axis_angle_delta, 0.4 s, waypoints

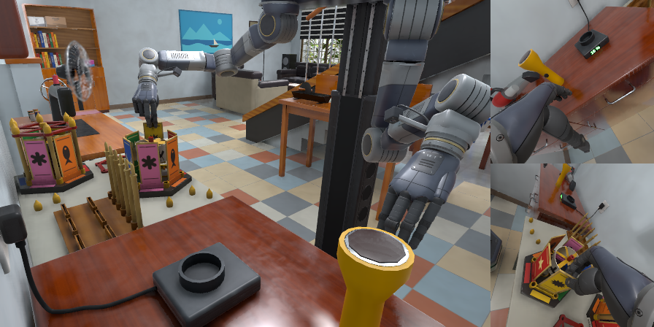R 446 -424 930, 4 7 -100, 51 85 8, 0, tips 14 39 124, 24 53 126, 6 54 125, -10 42 56, -22 42 51. L 350 379 894, 0 0 -100, -100 0 0, 96, tips 15 12 123, 21 -106 124, 4 -106 125, -13 -107 122, -28 -104 102. Base. Camera 829 547 1181, -59 -72 -37, -78 63 1

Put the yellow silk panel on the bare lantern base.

right position: 0.1 0.0 -0.2; rotation: -0.63 0.77 0.01 0.7; thumb: 0.2 1.4 -0.5; index: -0.2 -0.9 -0.4; middle: 0.0 -0.6 -0.2; ring: -0.1 -0.1 0.0; little: 0.0 0.0 0.0
left position: 0.0 0.0 0.0
base: 0.0 0.0 0.0
